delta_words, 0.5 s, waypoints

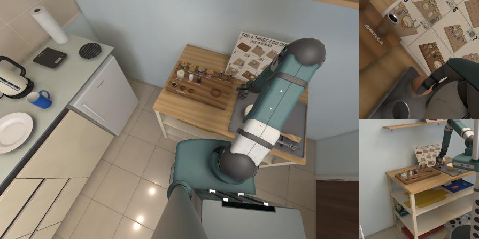R 467 802 545, 12 99 -4, 36 0 93, 38, tips 16 10 124, 15 83 125, 7 44 74. Base. Camera 1727, 0 92 39, 100 0 0

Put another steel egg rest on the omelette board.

R right 2 down 32 tipaway 0 close 1t500500500i500500500m500500500 B500500500
